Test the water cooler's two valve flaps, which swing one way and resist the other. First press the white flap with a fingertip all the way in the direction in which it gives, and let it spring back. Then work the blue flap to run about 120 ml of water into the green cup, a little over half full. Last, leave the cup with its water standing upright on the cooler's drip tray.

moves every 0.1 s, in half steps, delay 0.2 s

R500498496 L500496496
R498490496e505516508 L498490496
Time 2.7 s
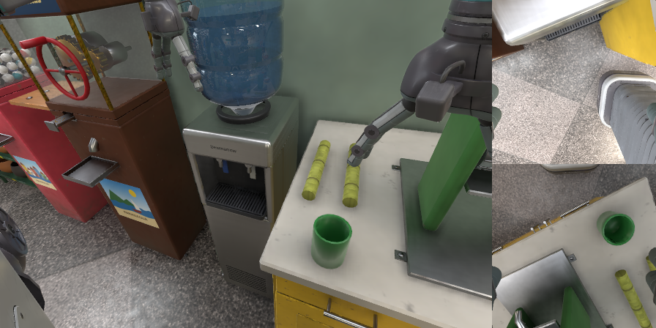C537 R545552304500600500432500573126t500425646i512574647m488574647e581507216 L456544390500600500568500427126t500575645i512426647m488426647e379506339

R497476494e510532519 L497474494e503470494
R497458494502500498500e508532523 L497456494502500498500e503446488
R499446494e500524522 L497446494e505434486
R499444494e492512521 L499444494e509432489
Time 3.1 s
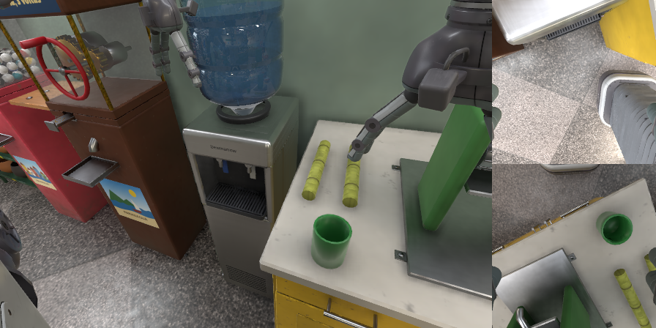C537 R544548304500600500432500573126t500425646i512574647m488574647e582510217 L456541390500600500568500427126t500575645i512426647m488426647e379503338

R500450498e488504519 L500450496e511436493
R502458500e487498517 L502456498e510440495
R502462500e487498515 L502460500e510444497
R502466498e487500515 L502462500e510444497
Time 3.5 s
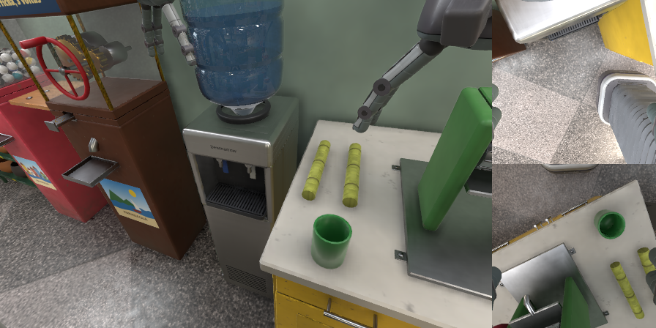C537 R544537304501600501432500573126t500425646i512574647m488574647e581512220 L456530389501600501568500427126t500575645i512426647m488426647e379490335

R502476498500500502500e489506513 L502474498500500502500e510452499
R502492498e491512511 L502490498e508474501
Re495512510
hold
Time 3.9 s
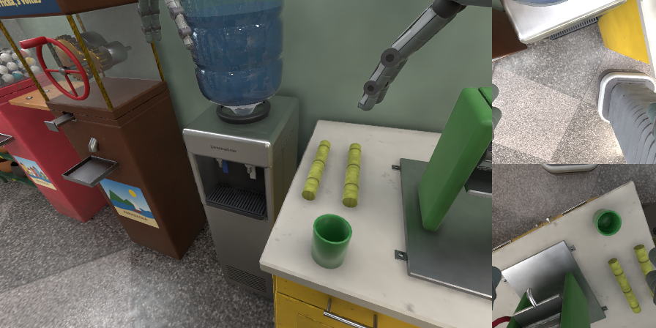C537 R544531304500600500432500573126t500425646i512574647m488574647e579512223 L456524390500600500568500427126t500575645i512426647m488426647e381478334

hold
hold
R499494494
L499500494500500498500
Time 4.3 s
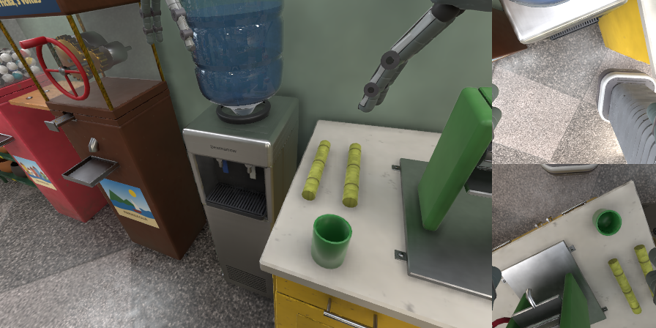C537 R545532305500600500432500573126t500425646i512574647m488574647e579514223 L457524390500600500568500427126t500575645i512426647m488426647e381478334

L502508498500502496500e500504502
L506520504503504494500e498502500
L507532507503506490500e494504499
L510544505503508486500e488508499
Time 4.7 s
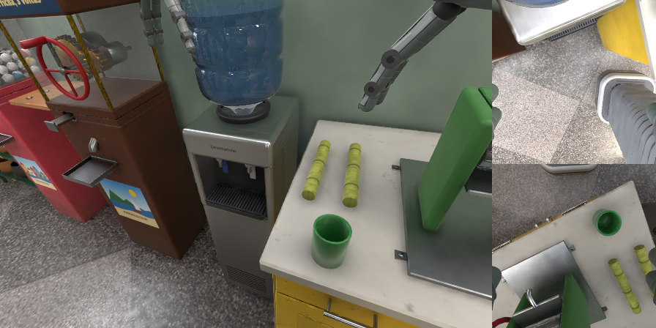C537 R545532304500600500432500573126t500425646i512574647m488574647e579514223 L457526390502600500568499426126t500575645i512426647m488426647e380478334

L511556507504510482500e486512499
L516564505506510480500e484514499
L518570504508510477500e480516496
L520576502508510473500e478518496
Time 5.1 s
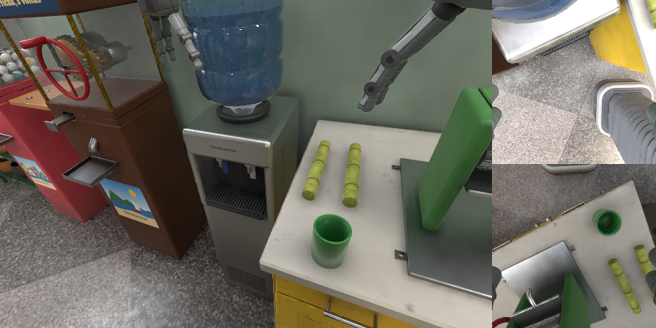C537 R545532305500600500432500573126t500425646i512574647m488574647e579514223 L459537392512599502563494422126t500575645i512426647m488426647e378480334

L520582498509510471500e476524498
L523584492509508471500e476526500
L523584486509506469500e474528498
L524584482511502467500e474530498
